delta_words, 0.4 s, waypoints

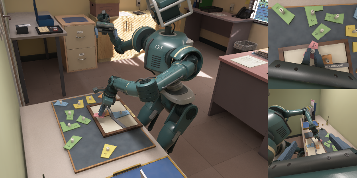R -149 404 1401, 22 35 -91, -95 -15 -28, 110. L -159 750 1086, -40 92 -4, -11 -1 99, 14. Base. Camera 838, 2 48 88, 100 -4 0

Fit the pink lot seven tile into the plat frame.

R right 0 L right 24 down 1 away 79 cw 26 tipright 1 close 6 B500500500
